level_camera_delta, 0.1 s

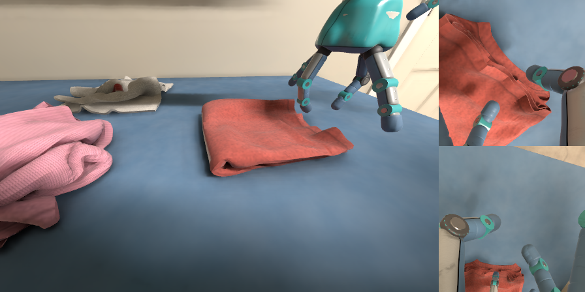R 396 -16 269, 1 100 1, -44 1 -90, 34, tips 0 -24 123, 91 0 113, 0 24 123, -96 0 109. L 175 93 239, 0 100 0, 98 0 19, 42, tips 0 27 123, 96 0 108, 0 -28 123, -96 0 108. Base. Head 9 37. Camera 147, 0 61 80, 100 0 0

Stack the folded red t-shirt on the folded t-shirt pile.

R500500500500500500500t500500500i504500496m500500500r500500500 L498508499500500501500t500500499i500500500m500500500r500500500 B500500500
